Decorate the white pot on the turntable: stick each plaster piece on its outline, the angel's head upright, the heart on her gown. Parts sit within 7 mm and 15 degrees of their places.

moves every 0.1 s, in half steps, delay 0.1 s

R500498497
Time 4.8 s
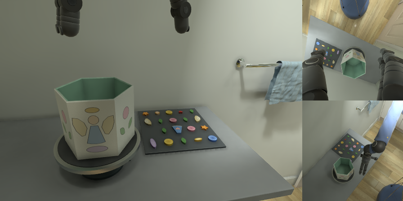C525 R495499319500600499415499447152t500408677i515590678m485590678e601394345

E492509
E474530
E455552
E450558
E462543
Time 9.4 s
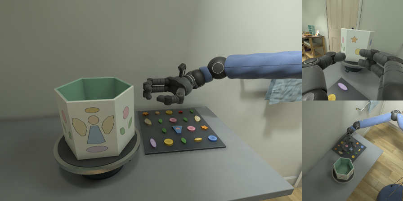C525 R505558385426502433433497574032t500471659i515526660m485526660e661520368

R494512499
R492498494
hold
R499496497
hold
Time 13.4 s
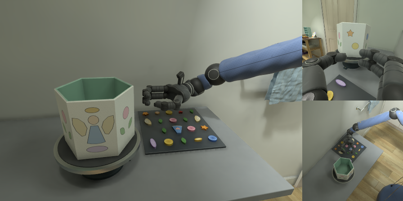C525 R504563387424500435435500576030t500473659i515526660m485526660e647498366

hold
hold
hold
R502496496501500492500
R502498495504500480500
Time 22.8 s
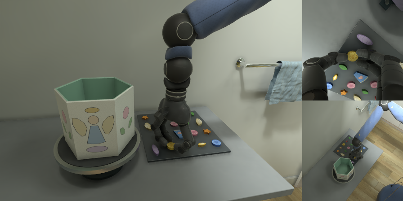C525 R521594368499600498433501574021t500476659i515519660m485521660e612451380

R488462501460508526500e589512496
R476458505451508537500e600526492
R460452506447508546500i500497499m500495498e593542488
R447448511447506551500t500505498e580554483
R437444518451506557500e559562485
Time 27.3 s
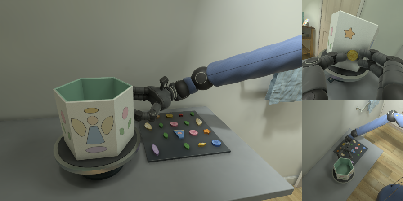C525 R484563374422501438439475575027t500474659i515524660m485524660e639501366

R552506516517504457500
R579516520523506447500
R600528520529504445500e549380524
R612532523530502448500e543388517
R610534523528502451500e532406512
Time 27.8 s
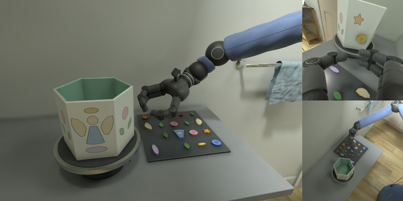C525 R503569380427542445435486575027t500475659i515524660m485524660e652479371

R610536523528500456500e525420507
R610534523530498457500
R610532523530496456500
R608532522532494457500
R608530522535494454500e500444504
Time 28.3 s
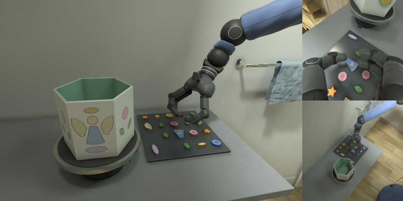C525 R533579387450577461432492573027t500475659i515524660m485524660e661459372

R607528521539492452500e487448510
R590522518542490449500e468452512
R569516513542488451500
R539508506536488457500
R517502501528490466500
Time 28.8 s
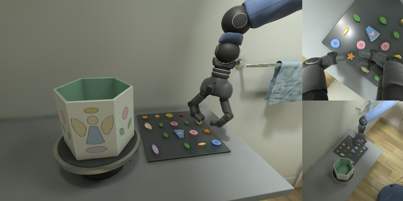C525 R558587393488599490425497566027t500475659i515524660m485524660e659447373

R503504499517494481500
R497508497
R500506496502500496500
hold
R497498497
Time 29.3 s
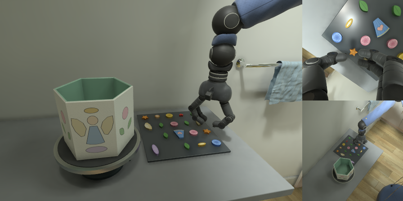C525 R559588393499600500422500563027t500475659i515524660m485524660e651445376

hold
hold
hold
R499520502m500499500e490512502
R500540504t500502499i500498499m500498499e483520503
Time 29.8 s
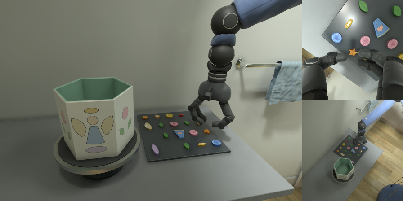C525 R559589393500600500422500563027t500475659i515524660m485524660e650445376

R501542503t500501500i500499500m500499500
R499528502t500502499m500499499
R500516496t500503499i500498499m500497499
Rt500500501i500499500m500499500
Rt500499501
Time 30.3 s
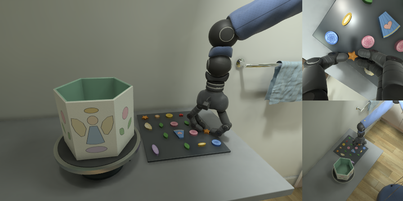C525 R559598394500600500422500563022t500477658i515523659m485522659e647449377

Rm500501501
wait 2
Rt500505500i500495500m500495500
hold
Rt500505500i500495500m500495500
Rt500499500i500495500m500495500
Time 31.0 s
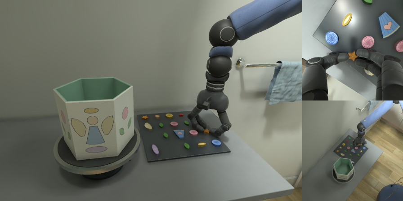C525 R559598394500600500422500563017t500479659i515519660m485518660e647449377

Rt500499499i500501500m500499499
Rt500502498i500500499m500498498
Rt500503498i500500499m500498498
Rt500502499m500499499
Rt500502499i500499500m500498499
R499494497
R499490497
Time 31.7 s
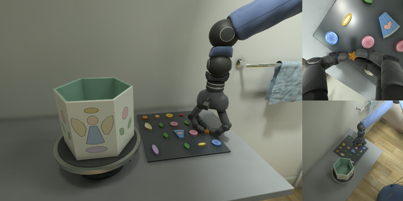C525 R559598394500600500422500563015t500479658i515516659m485517660e647449377

R501486498m500497499
R501480498499500502500t500503499i500499500
R501470498498500504500i500498500
R495468496488504512500m500496499
R485474494475508526500t500504499i500498499
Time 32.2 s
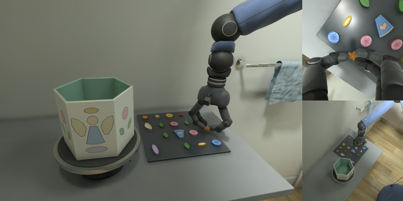C525 R559593394497600499423499563015t500479658i515516660m485517660e650448376

R464472486463510538500i500497498e562520479
R439460480457510549500t500505498m500495498e555524479
R415444474458508551500
R407438468461504548500
R401434467466504546500
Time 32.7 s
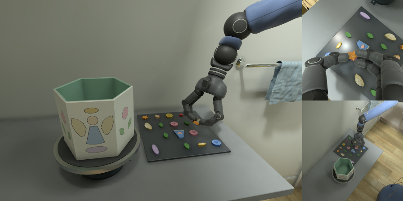C525 R544582389462587469429494570015t500479659i515516659m485517661e662452372

R401434467469502545500e502544496
R403432468470500543500e492544499
R403432468472500544500e487550499
R401432467472500544500
R402432470472498549500
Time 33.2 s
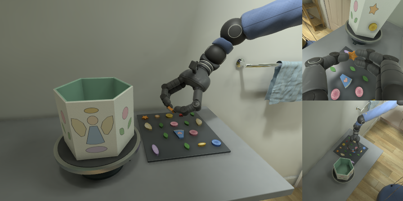C525 R518565381434556450433487573015t500479659i515516659m485517661e662461371

R406434471472496553500
R414442473474494559500
R434456477478494556500
R461476485483494549500
R481490489489496535500
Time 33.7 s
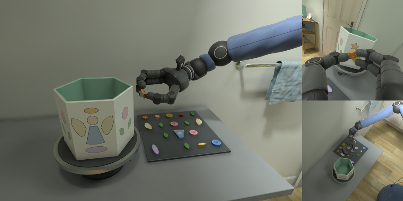C525 R497549375423511438437473573015t500479659i515516659m485517661e655483368

R488496488
R491498490
R492496492498502504500
R496498494
hold
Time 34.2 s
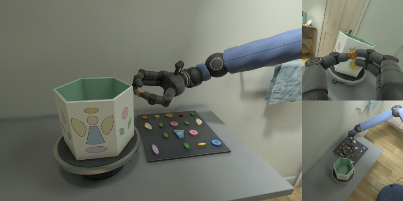C525 R494548373423500437440469574015t500479659i515516659m485517661e652492366

hold
hold
hold
R486498487
R472498479501498498500e477500507
R467498475e472500509
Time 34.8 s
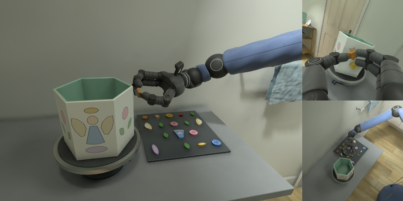C525 R494549373422499437440469574015t500479659i515516659m485517661e652493366

R472498479
R481498483
R488498488
R492496492
R492496492
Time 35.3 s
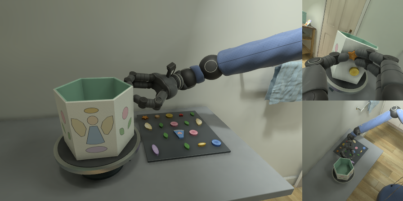C525 R488549368423500436439469573015t500479659i515516659m485517661e648493367

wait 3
Rt500504498m500497499
Rt500501499i500499499m500499499
Rt500499500i500501500m500501500
Rt500498500i500503500m500502500
Rt500497500m500503500
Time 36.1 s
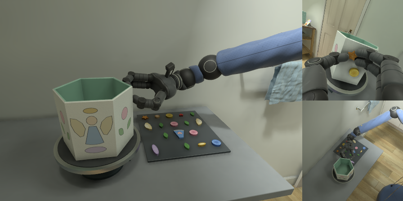C525 R487549368423500436439469573015t500479659i515516659m485517660e647494367

Rt500498500m500503500
R503498499t500500499i500502501
R516498509t500501500
R531502518500502500500
R552514516498514499500t500501500
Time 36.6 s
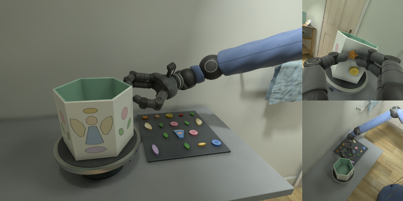C525 R489549369423500436439469573020t500477659i515520660m485520661e648493367

R563528506496526498500e589520463
R564540489492536494500e603528449
R551542474486540492500e600534441
R536550463482544492500e587546436
R521556457479544493500
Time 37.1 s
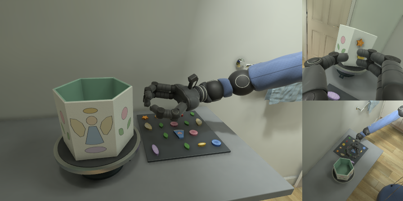C525 R503558369409501459460477589020t500478659i515520660m485521661e670498357

R509562454476546496500
R499564453476548496500
R488568453478546499500
R479566454485540500500e495580447
R468552464491526500500e478564466
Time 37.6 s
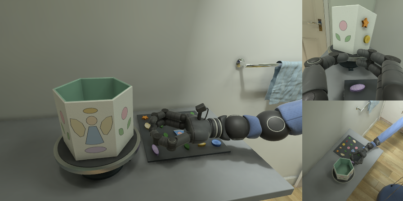C525 R503575359400500498498497600020t500478659i515520660m485521661e682514341

R462526483e469542486
R466510502500500500500e470518504
R477502516500490500500
R485498535500478500500
R486496551500466500500
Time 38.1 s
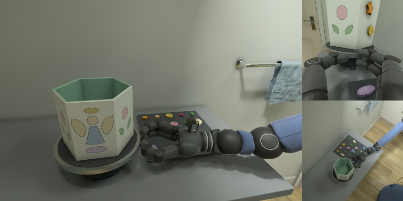C525 R496581358400500501501500600019t500478658i515520660m485521661e676522338

R480496559501462498500
R475496557501462498500
R481494544501470498500t500499503
R492492529501478498500
R512486518t500498503e487480519
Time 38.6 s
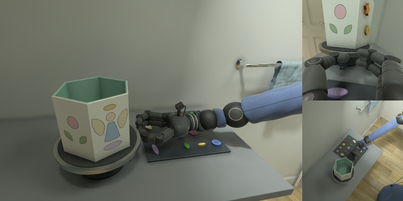C525 R493581372404500471471500596019t500479658i515520660m485521661e663516349

R531480514e516478507
R552464506t500500499e545470498
R564448498e562462494
R562442493500498500500e562458494
R551448488500494500500e547462497
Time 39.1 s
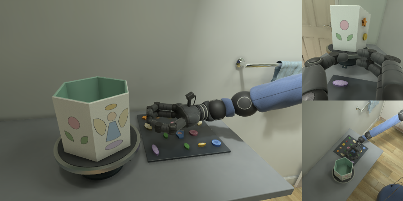C525 R504573374405500469469500595020t500478659i515520660m485521661e670508351

R533460489499492502500e529474500
R520476494e513484501
R507488494e504496500
R503494497500498500500
hold
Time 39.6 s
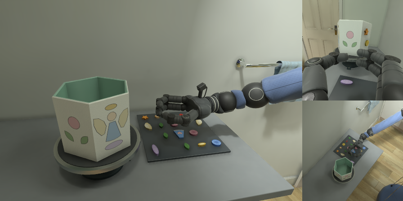C525 R511566372406500465465500594020t500478659i515520660m485521661e678501351

hold
hold
hold
R500500500506498496500t500501499i500499499m500498499
R501502503513496490500t500503499i500497499m500497499
R500504504521492483500t500501499i500499499m500499499
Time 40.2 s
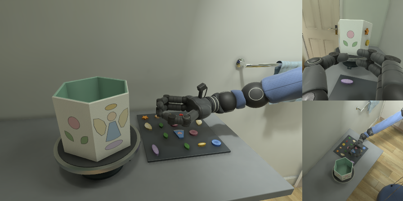C525 R511566372407501464464499593019t500478659i515520660m485520660e677501351

R498508505528486475500t500502499i500498499m500498499
R498514510539480471500t500500501i500500501m500500501e471442540
R498518510545476467500t500500501m500500501e464456537
R500522511548472466500i500501501e454468534
R502522514550468465500e441464539
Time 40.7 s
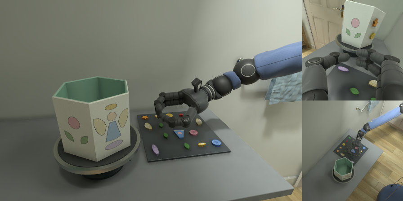C525 R511571375415530457451482585016t500480658i515518660m485519660e673489359

R505522518552466466500e429448547
R505524518551464468500e421436550
R507524518549462467500
R509524519549460467500
R509520519549460467500
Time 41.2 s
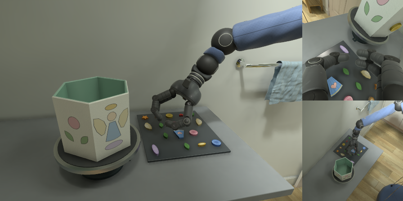C525 R513579379441569458423468555016t500480659i515519660m485519660e657476370

R511518520549458467500
R508516517548458466500
R506512516546458466500e396444526
R504508511543460467500
R501504507541462468500
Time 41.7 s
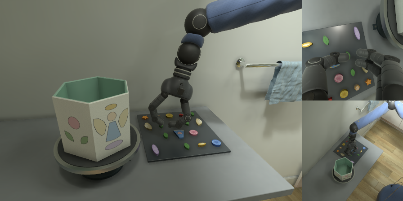C525 R517586385476595478403478510016t500480659i515519660m485519660e635462378

R497502501532468473500
R496500498525476478500
R497506497515488487500
R498508495
R500506496501500498500
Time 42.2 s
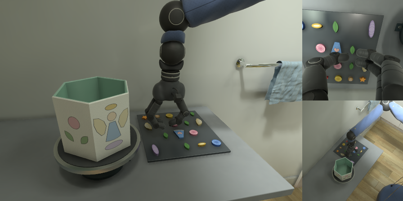C525 R518587387499600500402499482016t500480659i515519660m485519660e616455380

hold
hold
hold
R500512496
R501526494
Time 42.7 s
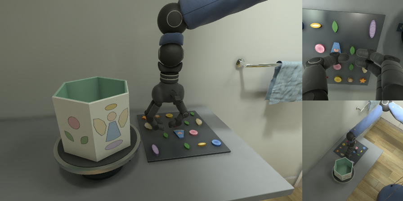C525 R518588387500600500402500482016t500480659i515519660m485519660e615455380

R501534494498502499500e490520498
R498532495
R498524495
R502514496
R501504498
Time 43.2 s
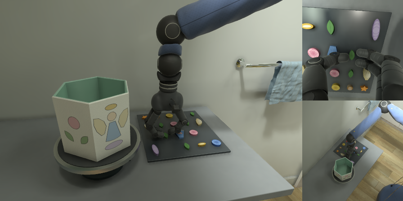C525 R518596386500600499401500483016t500480659i515519660m485519660e613460380

hold
hold
hold
Rt500505500i500495500m500495500
hold
Rt500505500i500495500m500495500
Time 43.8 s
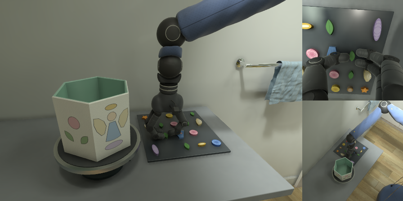C525 R518597386500600499401500483012t500482659i515517660m485516660e613460379

Rt500499500i500495500m500495500
Ri500495500m500495500
Ri500495499m500500499
Rt500501499i500499499m500499499
Rt500504498i500499499m500498498
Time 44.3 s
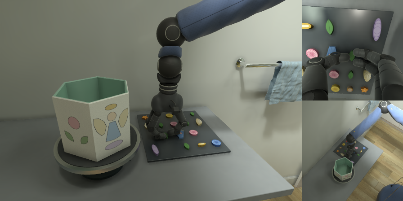C525 R517597386500600499401500483007t500482659i515510660m485512660e613460379

Rm500497499
Rt500504498i500498498
Rm500496498
R501496498
R499492497
R499486497
